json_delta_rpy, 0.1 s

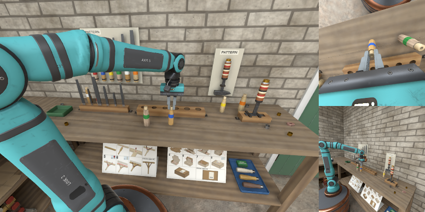R 289 -390 142, 0 0 -100, 41 91 0, 14. Camera -296 -140 507, 83 -26 -49, -31 -95 -1

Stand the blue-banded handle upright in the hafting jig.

{"arm": {"position": {"x": 21.1, "y": 4.6, "z": 4.1}, "grip": 0.00}}
